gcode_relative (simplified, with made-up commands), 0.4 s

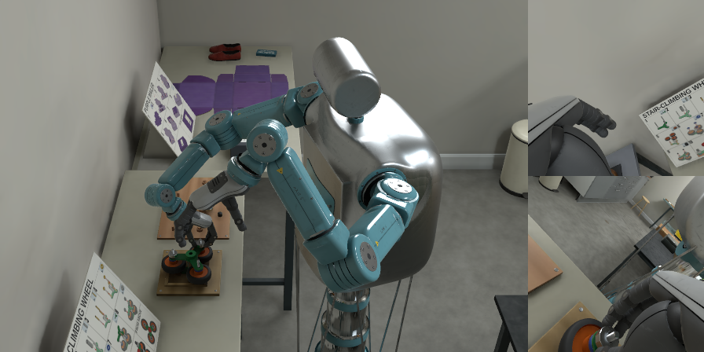R 386 -241 79, 0 0 -100, -98 18 0, 19, tips 14 29 124, 24 63 125, 6 63 125. L 464 328 592, 0 0 -100, -100 0 0, 96, tips 15 12 123, 21 -106 124, 4 -106 125. Base. Camera 668 1327 1437, -24 -78 -58, -96 29 0

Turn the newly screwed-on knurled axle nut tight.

T1 G91 G1 X0.0 Y0.5 Z-0.8 A0.2 B-0.1 C-47.2 S4.1
T1 M100 (thumb) 0.8 4.5 -1.9
T1 M100 (index) -0.4 -2.2 -0.3
T1 M100 (middle) 0.2 -2.5 -0.4
